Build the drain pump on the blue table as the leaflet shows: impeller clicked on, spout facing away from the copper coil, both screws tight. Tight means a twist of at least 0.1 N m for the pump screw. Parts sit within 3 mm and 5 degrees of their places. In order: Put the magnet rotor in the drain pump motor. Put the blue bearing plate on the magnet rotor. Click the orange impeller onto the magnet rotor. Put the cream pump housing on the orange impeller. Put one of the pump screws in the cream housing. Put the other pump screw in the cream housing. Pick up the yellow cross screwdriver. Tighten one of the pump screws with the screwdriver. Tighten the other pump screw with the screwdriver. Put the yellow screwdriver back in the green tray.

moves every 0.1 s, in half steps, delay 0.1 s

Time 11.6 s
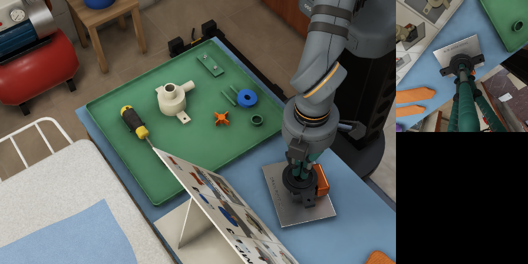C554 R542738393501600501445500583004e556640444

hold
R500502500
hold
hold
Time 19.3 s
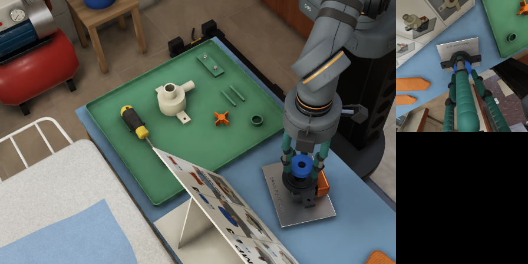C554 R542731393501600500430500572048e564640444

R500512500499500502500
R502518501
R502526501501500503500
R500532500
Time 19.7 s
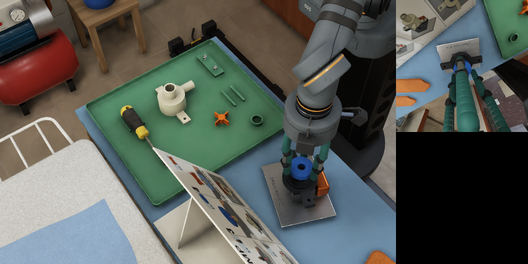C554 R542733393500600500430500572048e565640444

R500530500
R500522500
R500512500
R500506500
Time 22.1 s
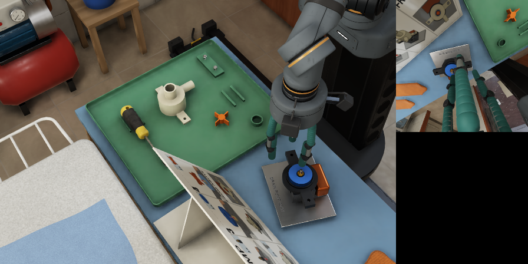C554 R534731403499600500434500575055e562636451

R431540591502512501500
R429542590502512501500
R432542590502510501500
R432542590502510501500
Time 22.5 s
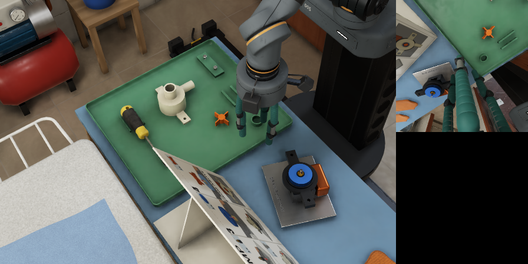C554 R519739422500600500440500580055e555634458

R436540583502510501500
R446534572500510500500
R460524553
R476514530502504501500
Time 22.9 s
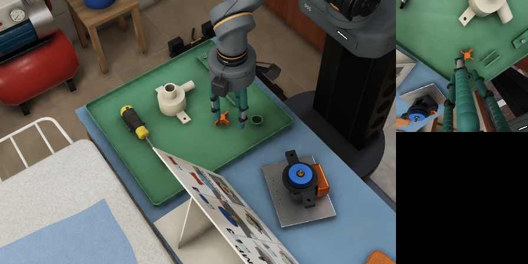C554 R506747440500600500446500584055e544635464

R490506513
hold
hold
R500500500
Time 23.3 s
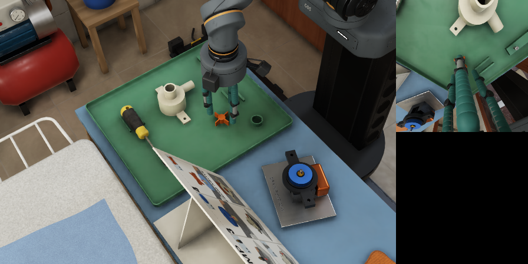C554 R503749444500600501448499585055e541636466

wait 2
R500504500500500500493
R501510498
R501518498
R501526498499500497500
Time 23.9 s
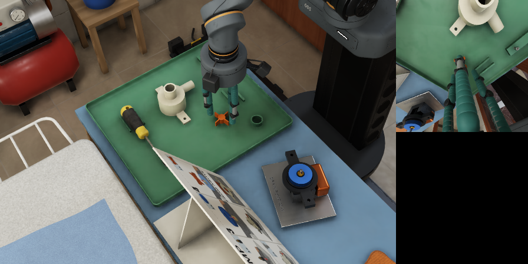C554 R503750444499600501448499585051e540636465

R501526498
R498522499
R500514500
hold
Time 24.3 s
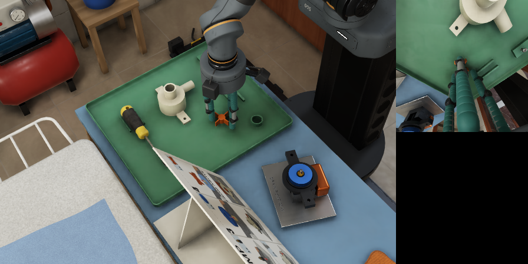C554 R503755444501600501447500585048e537639464

R500502500
hold
R500500500500500500476
hold
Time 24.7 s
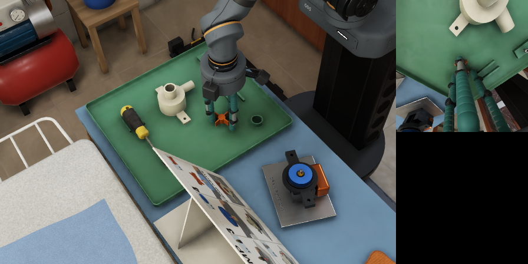C554 R503756444501600500448500585048e537639463

hold
hold
hold
hold
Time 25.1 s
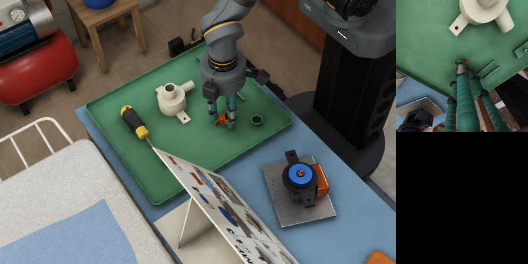C554 R503756444501600500448500585034e537639463

hold
hold
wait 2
R500496500
R500490500
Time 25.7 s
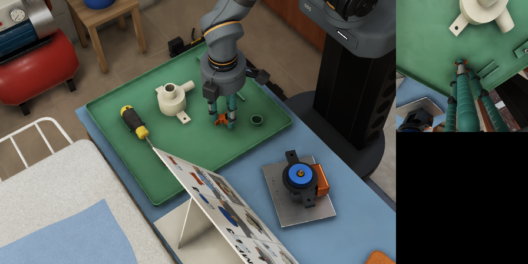C554 R503756444501600500448500585034e537639463

R502474497500502500500
R507460493500504500500
R518452478500508500500
R533450459500512500500
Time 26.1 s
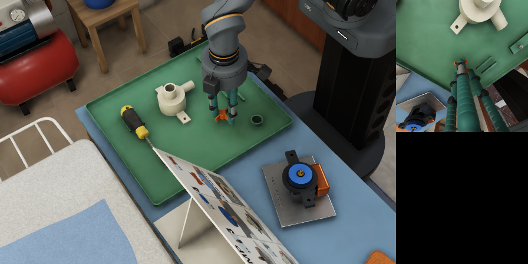C554 R504750443500600500450500586034e540637465

R549456436501520498500
R561462420501526498500
R567466412500530500500
R571468410500530500500
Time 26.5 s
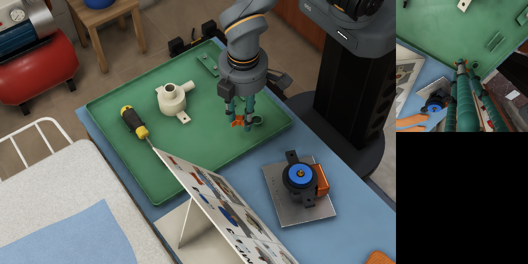C554 R515740429501600501464500593034e550634461

R573466409498530499500
R572468408498530499500e547512463
R571472410498530499500
R570478411500530500500
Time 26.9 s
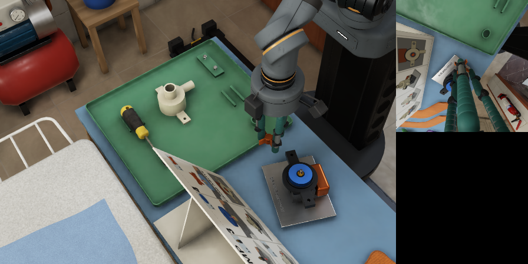C554 R528734411501600501483499599034e560636453

R561490420497526501500
R549498436497520501500
R533500459498514499500
R517502477
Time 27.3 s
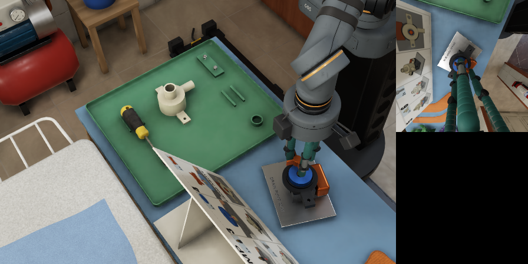C554 R542731394500600501504499600034e566640444

R505502492498502499500
hold
hold
hold
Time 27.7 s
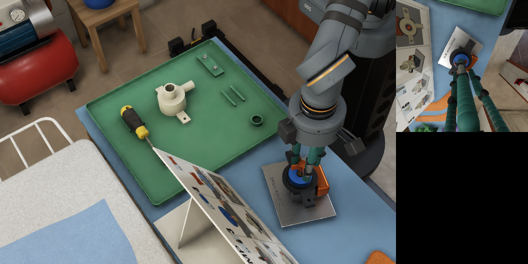C554 R544731392501600500506500600034e567641443

hold
R499506502
R501510503500498500500
R502514501
R500516500500498500500
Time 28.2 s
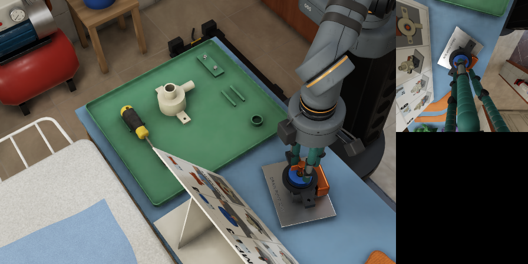C554 R544733392501600500505500600034e567641443

R499520502
R499522502
R500522500
R500520500
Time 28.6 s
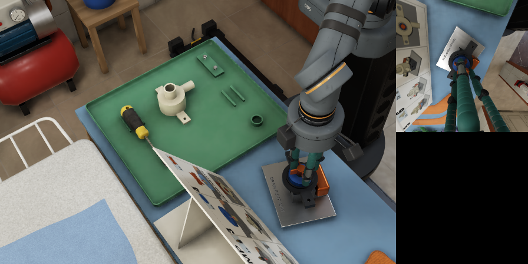C554 R544736392501600500505500600034e567642442

R500522500
R500524500
hold
hold
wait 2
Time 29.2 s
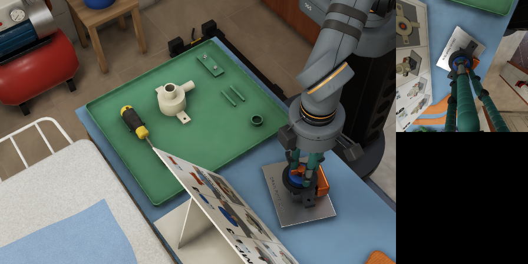C554 R544737392500600500505500600034e567642441

R497518501
R497512501
R499508502
R499504502
hold
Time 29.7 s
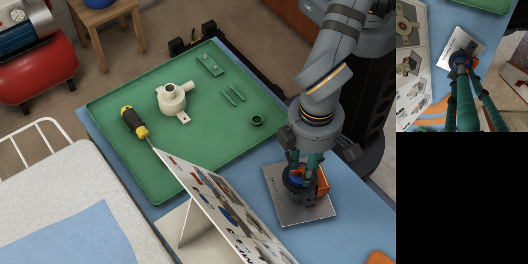C554 R544737392501600500505500600034e567642442

R499502502503500499516
hold
hold
hold
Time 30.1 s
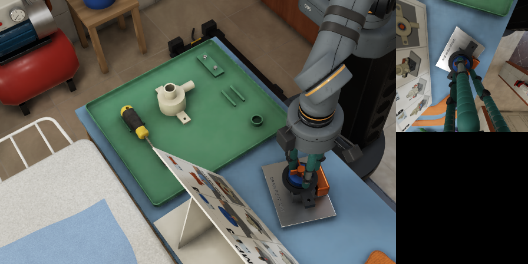C554 R544737392501600501505499600045e566643441

hold
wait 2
R501496498
R500488500
R495476504
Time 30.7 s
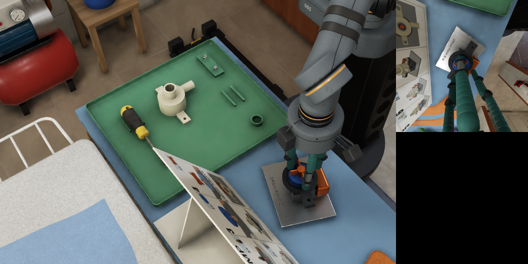C554 R544737392501600501505499600050e566643441

R489464510500500500508
R471464524
R450472542
R428486563
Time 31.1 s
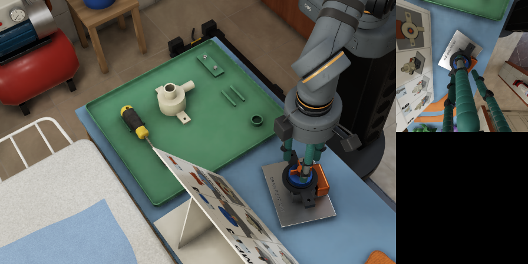C554 R541730395501600501504499600057e565640444

R416498575
R410506580
R409510582
R409514582
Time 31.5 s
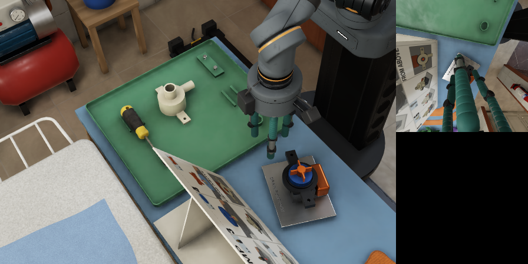C554 R524729409501600500504500600058e557636453

R409514582e453504530
R409512582
R409512582
R409514582501500503500
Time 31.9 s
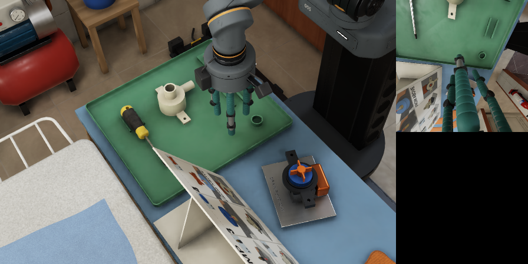C554 R506731425502600500504500600058e546636460

R407514581
R410512580
R411512579
R421512571
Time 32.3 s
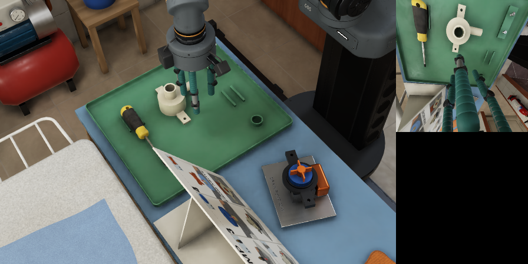C554 R484734445501600500504500600058e533638468

R435510559
R459506536
R479502518
R491502506
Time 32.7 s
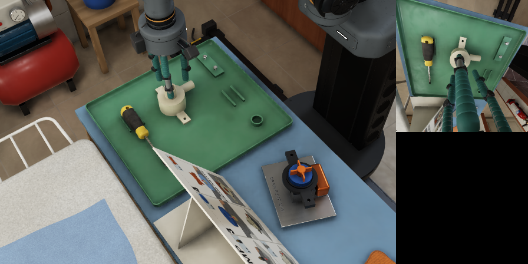C554 R471736457501600500504500600058e522641474

R496500502
hold
hold
hold
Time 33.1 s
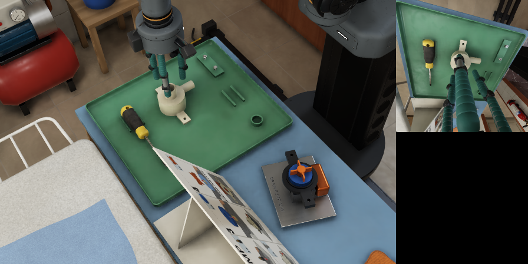C554 R469737458501600500504500600058e521641474

R501506498500500500488
R501512498
R499524497
R499532497
R501532498
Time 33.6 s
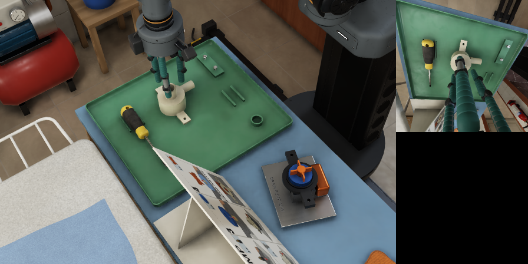C554 R469739458500600500504500600046e520642474

R501524498
R501516498
R500510500
hold
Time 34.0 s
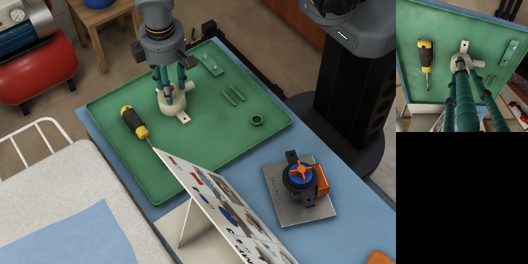C554 R470745457501600500504500600046e519644473

hold
R500498500500500500474
hold
hold
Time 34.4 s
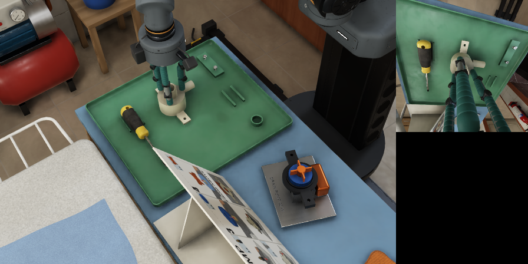C554 R469745457501600500504500600045e519644473

hold
hold
hold
hold
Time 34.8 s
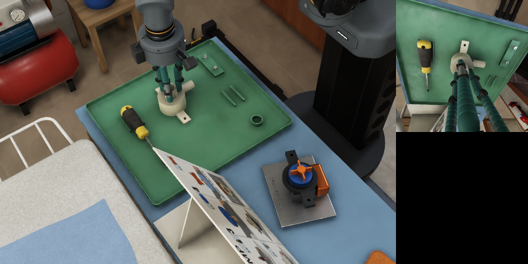C554 R469745457501600500504500600029e519644473

hold
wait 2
R500496500
R500488500500498500500
R504470498500496500500
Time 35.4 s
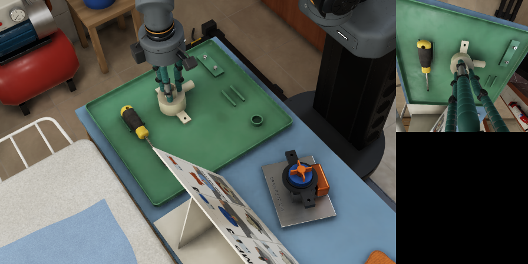C554 R469745457501600500504500600029e519644473

R511456490500490500500
R529450473500470500500
R548452457500446500500
R569458439501426498500
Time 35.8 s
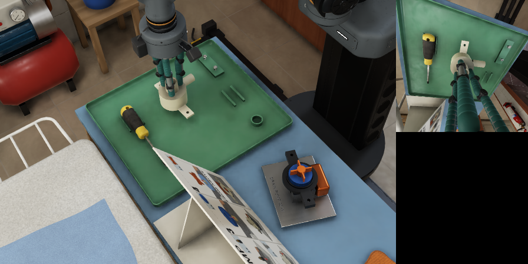C554 R471738456500600500498500600029e523640473

R583466427501412498500
R588470423501406498500
R589470421501404498500
R589470421501404498500e556490474
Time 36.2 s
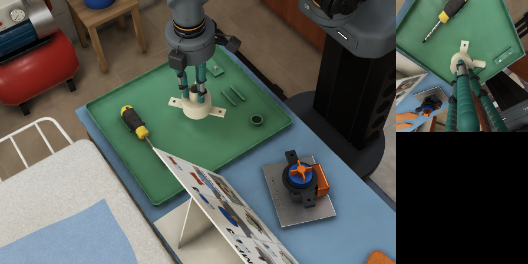C554 R489729440500600500436500577029e536634468

R590470420499402497500e553494472
R590470420499402497500
R589472421501404498500
R588474420501402498500
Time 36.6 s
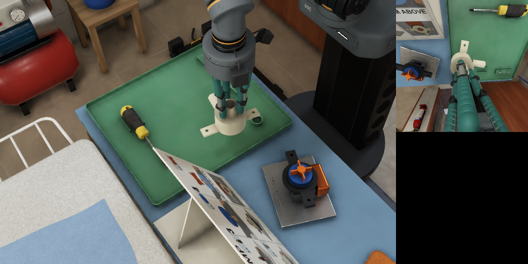C554 R508722423500600500401500515029e548632463

R590478420499402497500
R589488421498404499500
R585498424498406499500
R578504431499414497500
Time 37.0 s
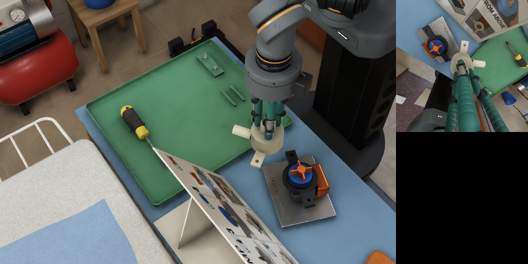C554 R527718406500600501416501445029e555633456

R565508441499428497500
R543506461497452498500
R524504480498476499500
R509500494498490499500
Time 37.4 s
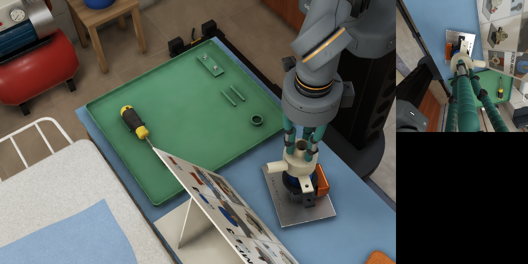C554 R540719395501600502453502412029e559636448

hold
hold
hold
hold
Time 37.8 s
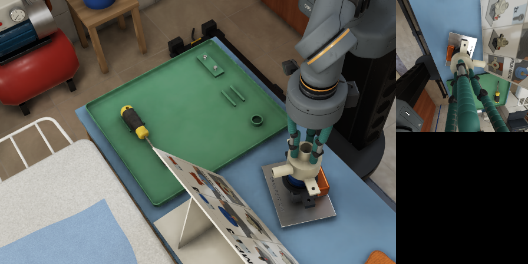C554 R542719393501600501460501408029e560636448

R497504501500504500500
R497510501499506502500
R497518501499506502500
R500524500
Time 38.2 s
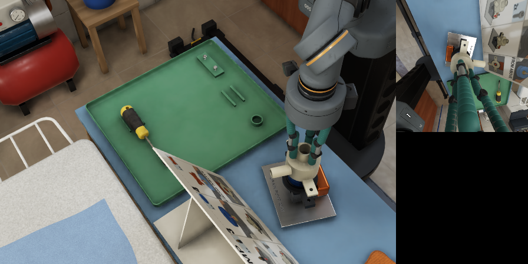C554 R542720393501600500457500410029e559636448

R500534500
R500536500
R500530500
R500520500
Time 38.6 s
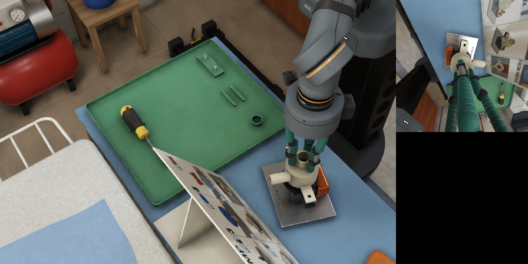C554 R542728393500600501456501410029e559637447

R500512500
R499506502
hold
hold
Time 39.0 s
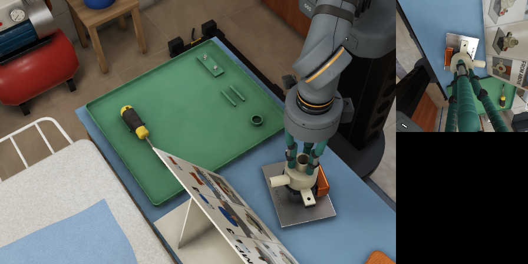C554 R542730393500600500456500410029e559638446

R500504500500500500517
hold
hold
hold
hold
